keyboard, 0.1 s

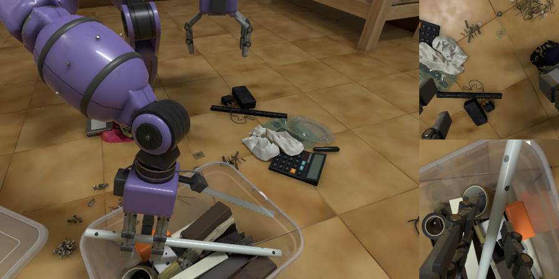R -132 472 273, -23 96 -17, -4 17 98, 39. L 17 279 709, -1 100 0, -100 -1 -2, 128. Camera 628, -1 64 77, 100 2 0

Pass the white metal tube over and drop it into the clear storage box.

-
